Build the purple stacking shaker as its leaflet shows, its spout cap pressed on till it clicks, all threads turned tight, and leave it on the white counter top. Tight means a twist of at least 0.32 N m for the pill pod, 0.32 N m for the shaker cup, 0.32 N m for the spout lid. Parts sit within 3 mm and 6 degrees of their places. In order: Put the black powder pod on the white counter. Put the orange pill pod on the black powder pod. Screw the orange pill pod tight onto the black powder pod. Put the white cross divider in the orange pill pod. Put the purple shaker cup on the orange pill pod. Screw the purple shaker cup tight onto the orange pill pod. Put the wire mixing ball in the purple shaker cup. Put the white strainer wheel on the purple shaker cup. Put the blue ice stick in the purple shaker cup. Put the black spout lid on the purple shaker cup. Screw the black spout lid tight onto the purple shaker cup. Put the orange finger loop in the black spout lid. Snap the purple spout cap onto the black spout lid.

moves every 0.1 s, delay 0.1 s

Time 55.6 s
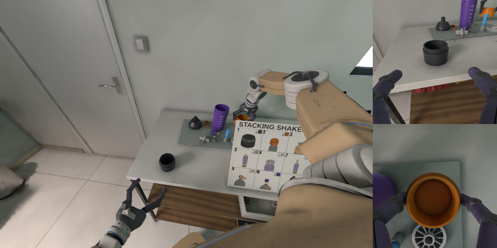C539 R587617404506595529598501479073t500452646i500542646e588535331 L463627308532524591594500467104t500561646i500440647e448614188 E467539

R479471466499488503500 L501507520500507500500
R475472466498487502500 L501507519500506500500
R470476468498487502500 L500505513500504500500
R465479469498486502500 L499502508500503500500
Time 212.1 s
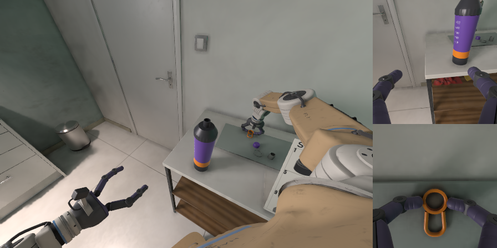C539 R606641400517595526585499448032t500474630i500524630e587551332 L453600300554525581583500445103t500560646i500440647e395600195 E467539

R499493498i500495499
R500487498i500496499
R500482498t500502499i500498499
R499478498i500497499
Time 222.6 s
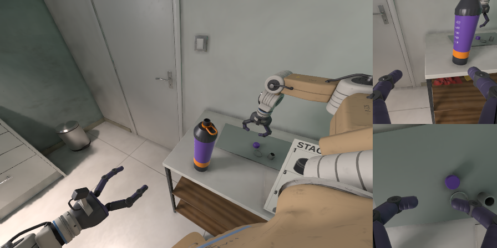C539 R596621373509599513575501434046t500468631i500531630e609538317 L453600300554525581583500445103t500560646i500440647e395600194 E467539

R515511493500505498500
R506506497500502499500
R502502498e500504501
hold
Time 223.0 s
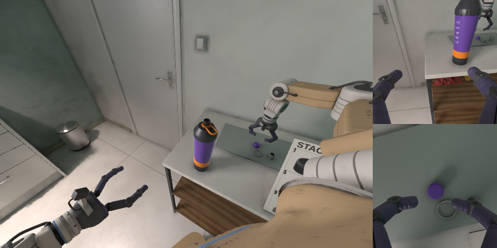C539 R602625371512599512570500429046t500468631i500531630e609539316 L453600300554525581583500445103t500560646i500440647e394601195 E467539

hold
hold
hold
hold
R500503499
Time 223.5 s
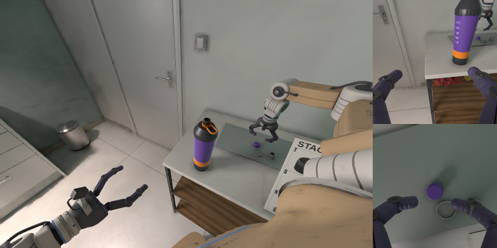C539 R602625371512599512570500429046t500468631i500531630e610539316 L453599300554525581583500445103t500560646i500440647e394600195 E467539

R500509499
R500516498
R500523498
R500524498
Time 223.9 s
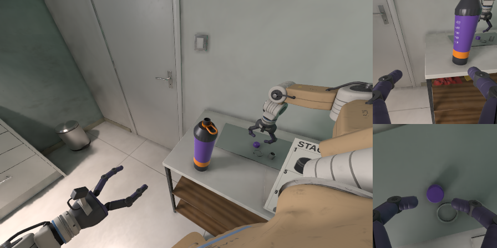C539 R602631371513599511570499429046t500468631i500531630e608540317 L453599300554525581583500445103t500560646i500440647e394600195 E467539

R500520498e497509503 Le500499501
R500513498
R500506498
R499501499
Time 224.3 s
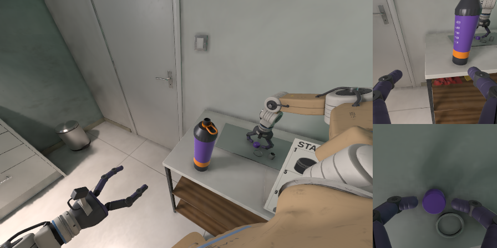C539 R602639371513599511570499429046t500468631i500531630e607543318 L453599300554525581583500445103t500560646i500440647e394600195 E467539

hold
hold
Rt500504499i500494500
Rt500510499i500488500
Rt500511500i500488500
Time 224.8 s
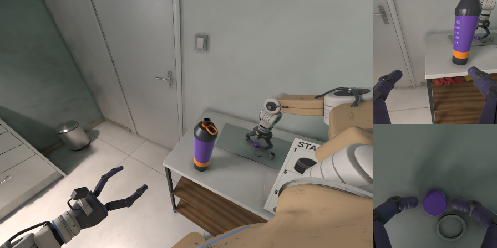C539 R602640371512599512570500429041t500471630i500528630e607543318 L453599300554525581583500445103t500560646i500440647e394600195 E467539

Rt500504500i500498500
Rt500502498i500495497
Rt500508495i500486492
Rt500513493i500479487
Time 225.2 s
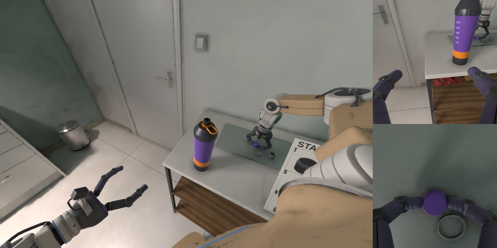C539 R602640371512599512570500429029t500477629i500522630e607543318 L453599300554525581583500445103t500560646i500440647e394600195 E467539

Ri500480489
Rt500514494i500479490
R499496499
R499493499
